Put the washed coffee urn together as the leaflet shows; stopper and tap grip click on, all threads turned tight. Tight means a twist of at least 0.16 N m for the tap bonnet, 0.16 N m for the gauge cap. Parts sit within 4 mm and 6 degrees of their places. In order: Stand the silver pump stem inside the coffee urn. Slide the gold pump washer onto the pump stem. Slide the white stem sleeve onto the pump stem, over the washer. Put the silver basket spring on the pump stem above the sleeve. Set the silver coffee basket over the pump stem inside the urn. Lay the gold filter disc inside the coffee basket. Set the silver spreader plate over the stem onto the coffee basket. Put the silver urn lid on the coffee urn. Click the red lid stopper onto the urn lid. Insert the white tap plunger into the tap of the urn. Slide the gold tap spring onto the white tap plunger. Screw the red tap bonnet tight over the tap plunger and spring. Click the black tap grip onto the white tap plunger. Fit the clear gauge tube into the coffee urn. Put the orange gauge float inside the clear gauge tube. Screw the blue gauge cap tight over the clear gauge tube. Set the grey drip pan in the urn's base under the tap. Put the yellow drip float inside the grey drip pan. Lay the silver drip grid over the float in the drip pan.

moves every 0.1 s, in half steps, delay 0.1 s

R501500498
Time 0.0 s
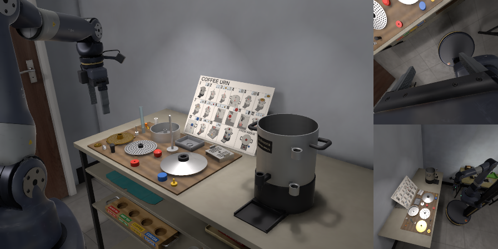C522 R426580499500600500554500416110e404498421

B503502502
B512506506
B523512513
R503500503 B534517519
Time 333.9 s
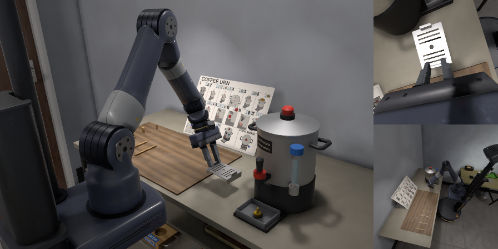C522 R516647519528591469426500433027e476521500

R526494397500494500500
R529496410
R533500426500498500500
R540502437
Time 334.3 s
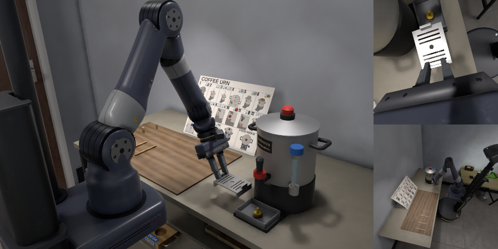C522 R521646497529591471429500430027e481516489

R545504439
R548506445
R547508449
R541506459
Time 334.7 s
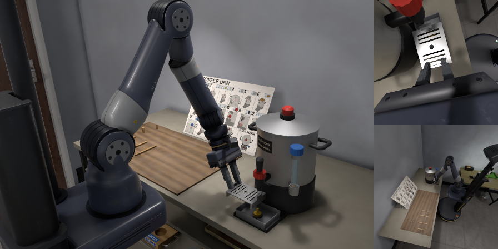C522 R532648483529591471429500430027e490517480

R531504468
R516502482
hold
hold
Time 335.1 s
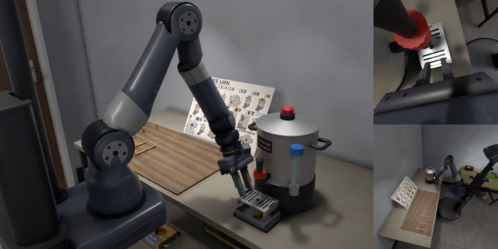C522 R538649477529591471429500430027e493517477

hold
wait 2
R498500500
hold
hold
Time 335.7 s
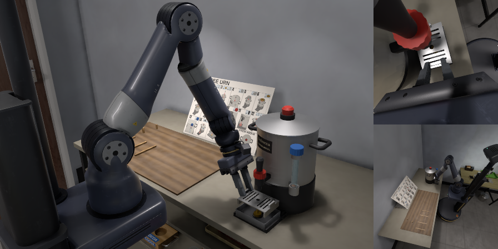C522 R538649478529591471429500430027e493518478

hold
R499514496
R499528496
R499530496
R500526498
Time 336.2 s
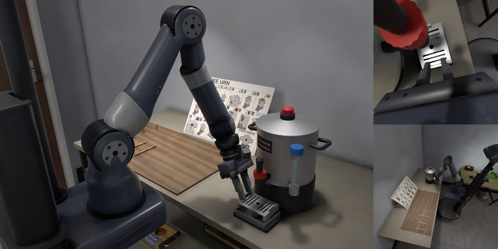C522 R538653477529591471429500430027e495520479

R500522498
R500520498
R498512499
R498504500
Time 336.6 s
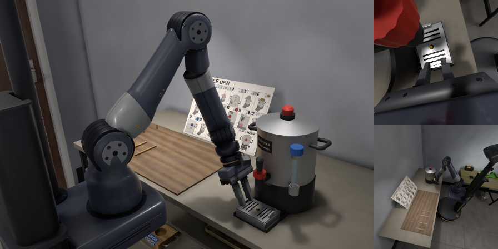C522 R538658477529591471429500430027e499524481

hold
hold
R500500498500498500517
hold
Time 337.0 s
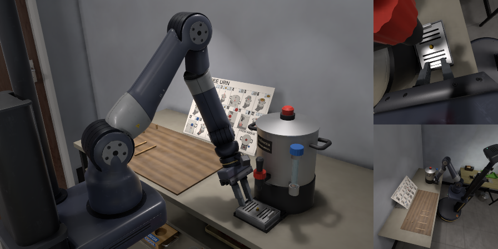C522 R538658477530591470429500429032e499524481

hold
R500498500
hold
hold
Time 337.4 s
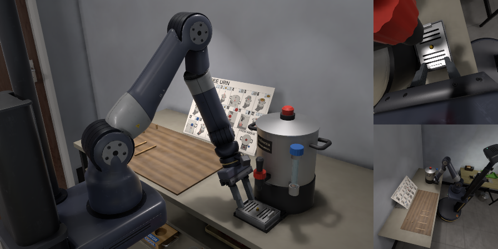C522 R538658477530591470430500429044e499524481

hold
R498482500
R491466506
R468464529
R450466547500500500540
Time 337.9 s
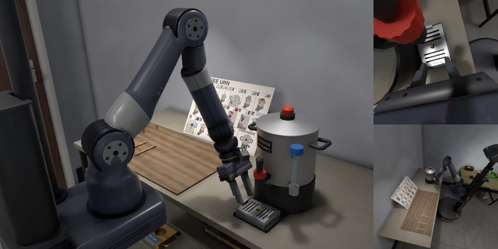C522 R536654478530591470429500429044e496522481

R450452539500500500540
R463436517500502500540
R480440501500502500540
R491456496500500502540
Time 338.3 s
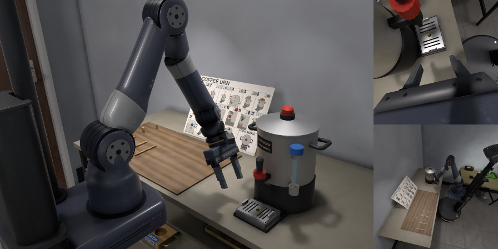C522 R527641485530591470429500429077e481512479

R497478495500500502533
hold
hold
hold
